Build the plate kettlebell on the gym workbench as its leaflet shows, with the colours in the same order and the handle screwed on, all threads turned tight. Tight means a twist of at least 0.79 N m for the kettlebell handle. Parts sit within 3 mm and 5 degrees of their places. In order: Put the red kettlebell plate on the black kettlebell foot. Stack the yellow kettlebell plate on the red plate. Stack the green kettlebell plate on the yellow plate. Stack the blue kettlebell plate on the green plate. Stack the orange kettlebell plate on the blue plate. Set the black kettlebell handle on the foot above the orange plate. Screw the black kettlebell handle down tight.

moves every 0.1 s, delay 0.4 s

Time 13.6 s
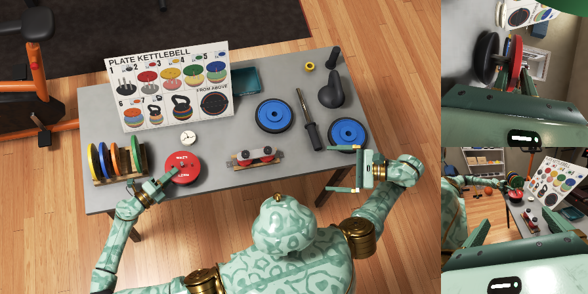C566 R577801364406529515508476597110e649852373 L462850379573504568503400503025e411841270

L497503496489499512500
L494502494490499510500
L493501492492500509503
L492501492493500508500
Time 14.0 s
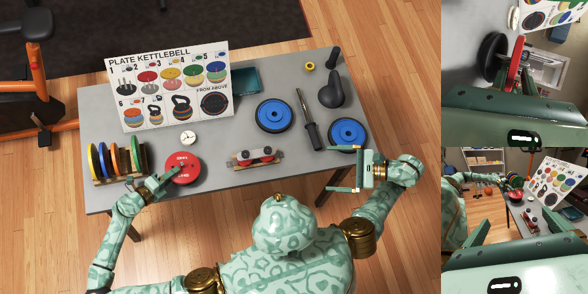C566 R577801364406529515508476597110e649852373 L463852379571527565519404519029e409835271

L493502493493500507500
L492502492494500506500
L492502492495500505500
L492502492495500505500
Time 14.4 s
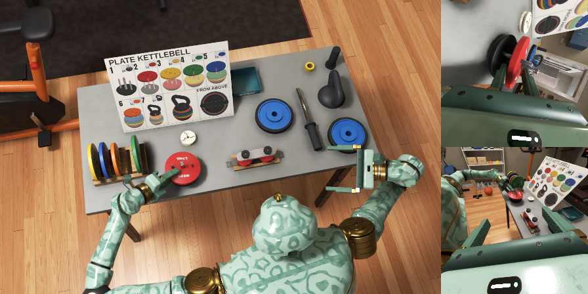C566 R577801364406529515508476597110e649852373 L461853377565545561533411531032e409832272

L492498491495500505500
L491492490496500504500
L492491491497500503500
L496495495
